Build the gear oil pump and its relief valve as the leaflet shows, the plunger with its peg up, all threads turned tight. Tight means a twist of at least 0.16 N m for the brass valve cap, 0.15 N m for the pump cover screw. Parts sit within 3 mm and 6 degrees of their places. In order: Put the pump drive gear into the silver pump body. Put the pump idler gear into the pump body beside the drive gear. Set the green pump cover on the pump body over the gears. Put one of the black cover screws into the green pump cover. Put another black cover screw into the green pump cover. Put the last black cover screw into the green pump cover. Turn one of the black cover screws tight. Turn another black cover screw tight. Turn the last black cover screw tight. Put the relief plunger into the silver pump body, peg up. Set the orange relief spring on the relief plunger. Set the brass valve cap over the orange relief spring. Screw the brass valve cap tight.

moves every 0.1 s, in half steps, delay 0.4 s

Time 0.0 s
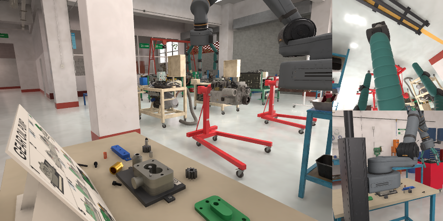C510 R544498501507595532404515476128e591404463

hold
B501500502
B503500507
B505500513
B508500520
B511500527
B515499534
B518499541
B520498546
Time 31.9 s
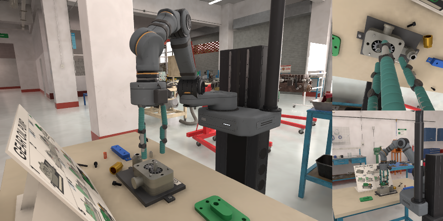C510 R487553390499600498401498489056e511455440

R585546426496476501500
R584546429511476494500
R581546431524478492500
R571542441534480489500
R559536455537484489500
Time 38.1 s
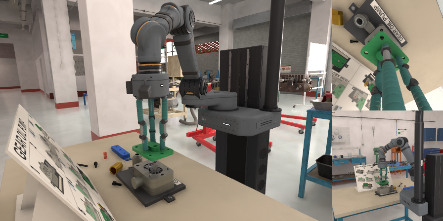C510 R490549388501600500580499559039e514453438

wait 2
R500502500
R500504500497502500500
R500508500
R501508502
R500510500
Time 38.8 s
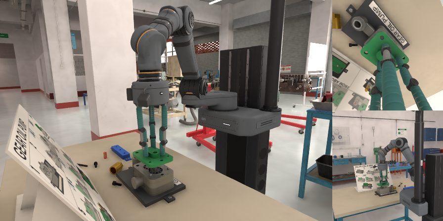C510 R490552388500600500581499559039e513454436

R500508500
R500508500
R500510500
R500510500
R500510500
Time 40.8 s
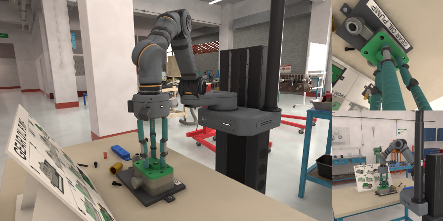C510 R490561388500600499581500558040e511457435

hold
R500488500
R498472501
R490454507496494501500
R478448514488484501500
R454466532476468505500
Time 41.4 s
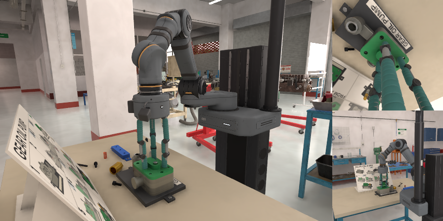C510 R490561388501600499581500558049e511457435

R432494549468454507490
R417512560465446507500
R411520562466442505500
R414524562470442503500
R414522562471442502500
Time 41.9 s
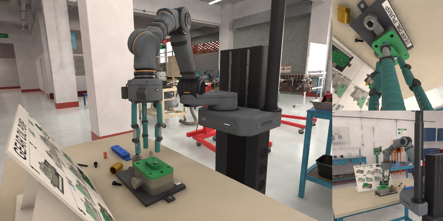C510 R483551393499599487570511571049e511452446

R413522563471442504500
R411524565468442507500e411568565
R411524565464444512500
R415524564462448516500
R429530551465458517500
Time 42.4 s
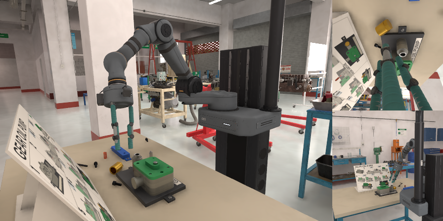C510 R460556409510592461524536590039e495457467

R446538538472470516500
R468536521483484510500
R487530510494494505500
R498518501
hold
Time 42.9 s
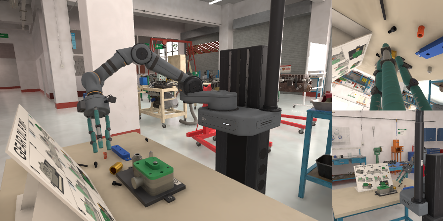C510 R439562424523579444481561577039e472477482

hold
hold
R493508498500500500484
R486516495
R484526495
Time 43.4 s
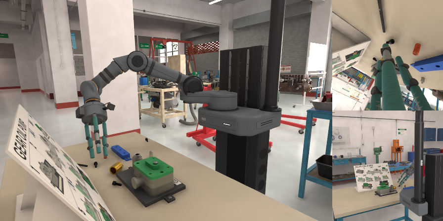C510 R435569427524576439472565571039e468484485

R484530495
R489528496
R496522498
hold
hold
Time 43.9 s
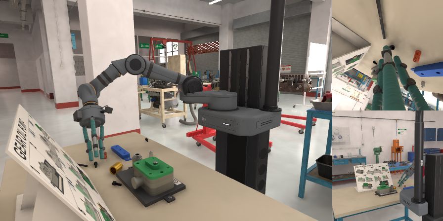C510 R433573426524576439473565571025e465488484

R500504500
hold
R500504500500500500487
hold
hold
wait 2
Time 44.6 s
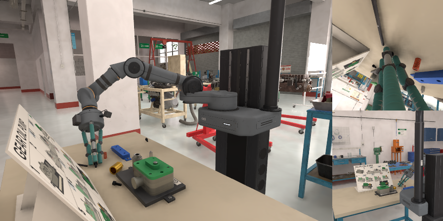C510 R432576426524576439472565570023e464491484

hold
hold
R502500499502500499504
hold
hold
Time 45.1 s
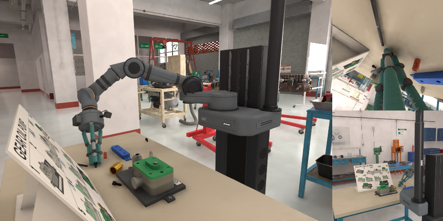C510 R432577426524576439472565570016e464492484

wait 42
R500486500
R502470499501500502500
R510450493505500504500
R526436481512500506500
R551442459528500511500
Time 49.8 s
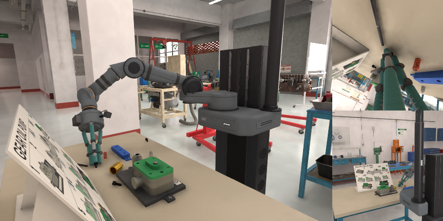C510 R432577426524576440473565571016e464491483

R574456439543502517500
R586466428550502520500
R589470428551500521500e592440403
R589474428550500520500
R589474428550502520500
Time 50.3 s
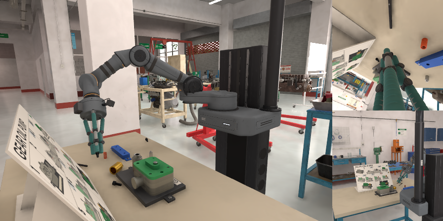C510 R437564422519583447470556577016e473476479

R589472425553502520500
R589472425553502520500
R587472427554502519500
R587470429554502519500
R584474432556502518500
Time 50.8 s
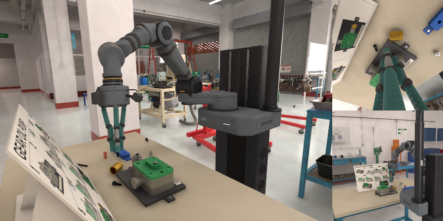C510 R462555403501599489465511593016e497460453

R581480434555502516500
R571508444545502513500
R554540459533502510500
R530550480519500506500
R511542494508500501500
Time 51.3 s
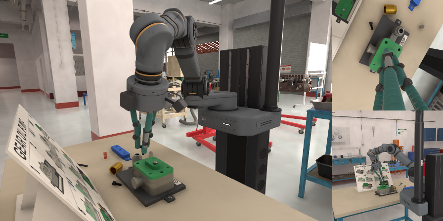C510 R485547384484592536468460586016e515469412

R500524500
hold
hold
R502500499
hold
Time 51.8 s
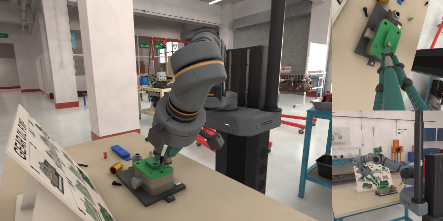C510 R497555375478578559473437573016e527488387

hold
R500502500
R498506501
R497508502
R500508503
R500508500
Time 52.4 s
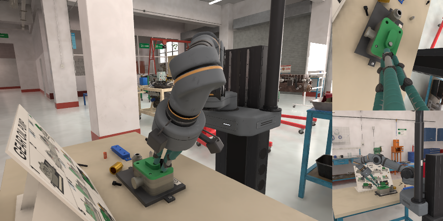C510 R497556375479578559473437573016e527488387

R500510500
R500510500
R500510500e496508505
R500508500e495510506
R500508500e496508505
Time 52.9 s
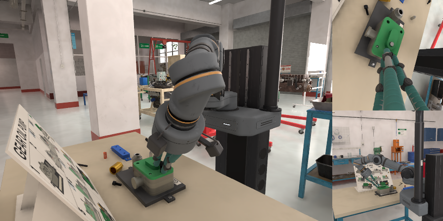C510 R497557375479578559473437573016e527489388

R500508500e498504501
hold
hold
hold
R500500500500500500510
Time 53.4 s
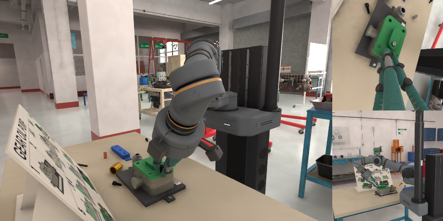C510 R497560375479578559473437573016e526491388

R500500500500500500509
hold
hold
hold
hold
R500488500500500500514
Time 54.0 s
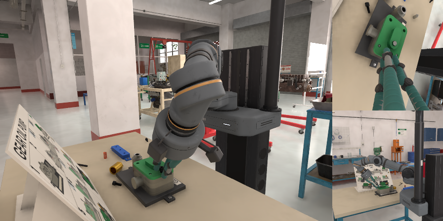C510 R497561375479578559473437573021e526491388

R498472501
R498456514494500499500
R496450531489500498500
R486464558479500496500e473406593
R485484579472500493500e468396624
R485500594468500491500
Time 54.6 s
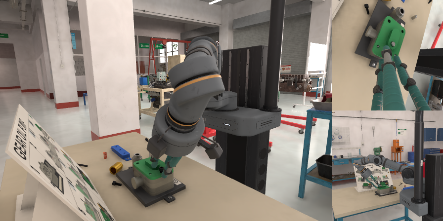C510 R496558375479578559473438573033e526490388

R487508602464500489500
R485514609462500489500
R483514610463502488500
R483514610465502487500
R484514608465500487500
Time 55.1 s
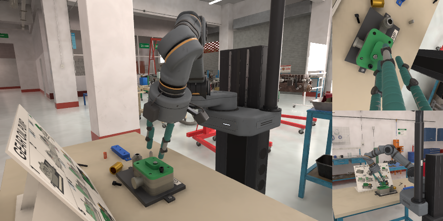C510 R493551392481589541470455584039e520466415

R483512610468500487500
R483512610468500487500
R482514609466500485500
R482512609468500484500
R483512610468500484500
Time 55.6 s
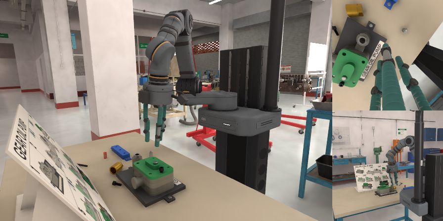C510 R489555418490599512468486594039e515450461

R485512609468502487500
R484512608468500487500
R482512609466500485500
R481512607465500487500
R482514606466500488500
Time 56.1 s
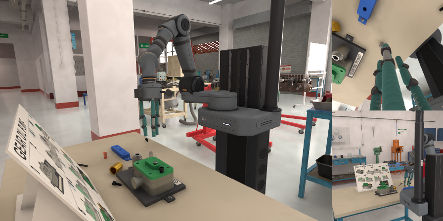C510 R484558451504597478469522592039e516447494

R487520595470498490500
R489526576476498491500
R492530549485500494500
R497530522495500496500
R501522504
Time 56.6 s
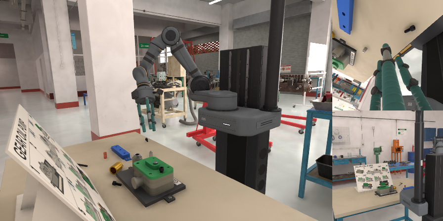C510 R479562481515584448475554580039e506455519

R500510500
hold
hold
R499500498500500500484
R492506496
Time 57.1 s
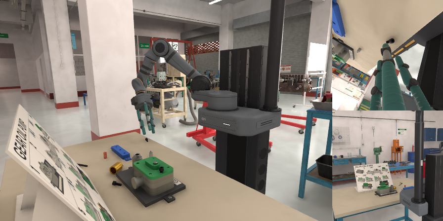C510 R477569493520575437478566572039e497466531

R486516495
R484526495
R485532494501498502500
R490528497
R497520500
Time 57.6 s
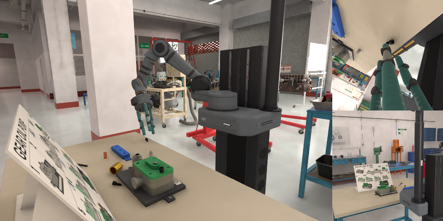C510 R476569492520576438477565572039e496466531

R498510501
hold
R503504500500500500487
hold
hold
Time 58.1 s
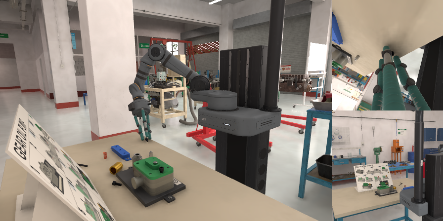C510 R473576491520576438476565572024e491471531

hold
hold
hold
R500500500500500500504
hold
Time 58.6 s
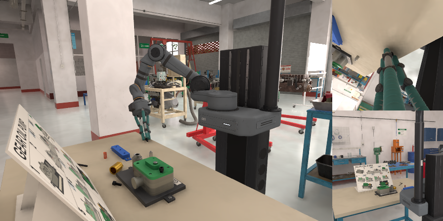C510 R474577491520576438477565572016e491471531

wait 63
R499488498
R499474496503502498500
R499464476509510488500
R500460450514520475500
R500464420522530463500
R500472400529540456500
R498476391532544453500
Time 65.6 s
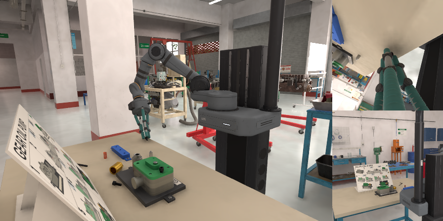C510 R473574491520576439477565573016e492469530

R498478391534546452500
R498478391536548455500
R500480390540550457500
R500478390541550459500
R500478390543550460500
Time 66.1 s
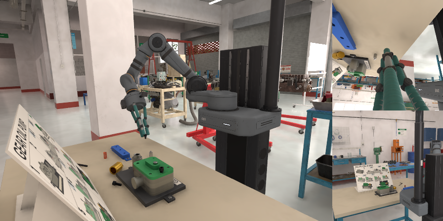C510 R473565469529581449521546586016e491461510

R498478391542550463500
R500480390545548466500
R500480390548548467500
R498480388550548470500
R498480391551548471500
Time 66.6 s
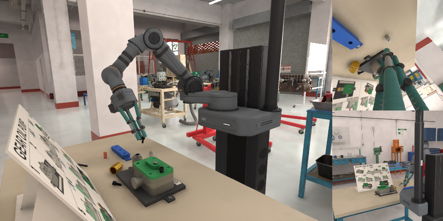C510 R473559439543583464568496573016e485461483

R500482394549546475500
R500494407543540480500
R499508426535532483500
R497520457520520490500
R498524484508510497500
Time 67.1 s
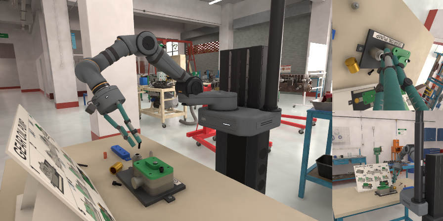C510 R473553409555581481583449524016e479471453

R497516500
hold
hold
hold
hold
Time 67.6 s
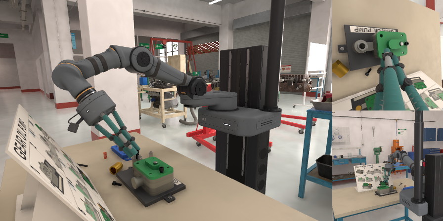C510 R474555393561578489577438488016e475486436

hold
hold
R500502500
R503506500
R503508500
R500508500
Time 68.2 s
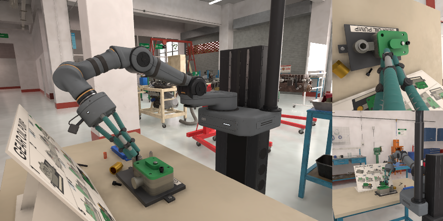C510 R474556393561578488577438488016e475486436

R498508501
R500510500
R500510500
R499508498
R499508498
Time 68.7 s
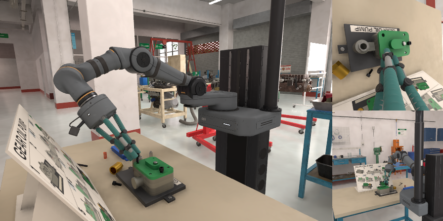C510 R474558393561578488577438488016e475486436

R500508500
R501506502
hold
hold
hold
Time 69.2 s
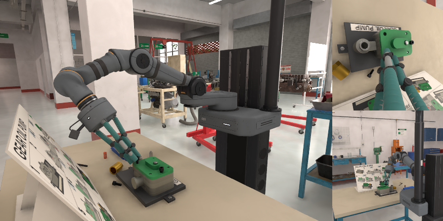C510 R474560393561578488577438488016e475487436

R500500500500500500510
R500500500500500500509
hold
hold
hold
hold
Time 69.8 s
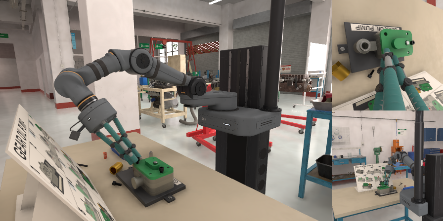C510 R474561393561578488577438488018e475487436

R497492500498496501514
R493484498495492504500
R482490493486480508500
R473506490476466515500
R464520489470454520500
R457524490468448524500
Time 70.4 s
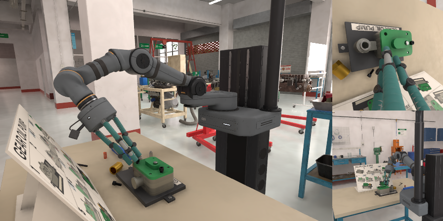C510 R474560393561578488578438489026e475487436

R453524488466444525500
R453524488468442524500
R460524487474448522500
R466522491479456518500
R477520492485470514500
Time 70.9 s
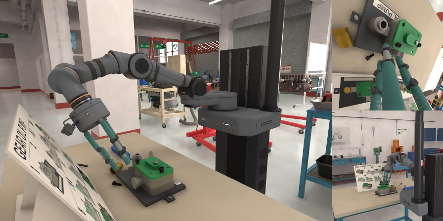C510 R464562391551585490582455535039e474491433

R485518496492484509500
R493512498
R497504500498498501500
hold
hold
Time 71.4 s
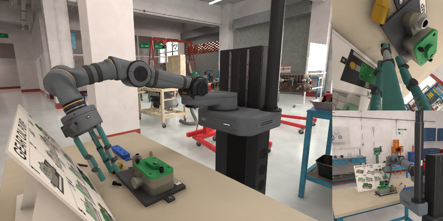C510 R456568388541591490565478572039e473498430

R505506504500500500484
R513514508e503488518
R520524513500502500500e504486525
R520528513500502500500
R512526506
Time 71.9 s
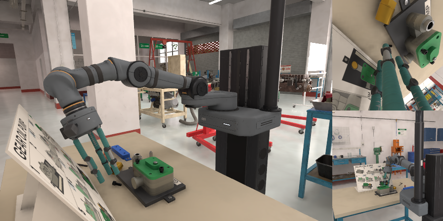C510 R455570388540591490564480574039e473498430

R504522502
R500512500
R500504500
R500504500500500500490
R500504500500500500490
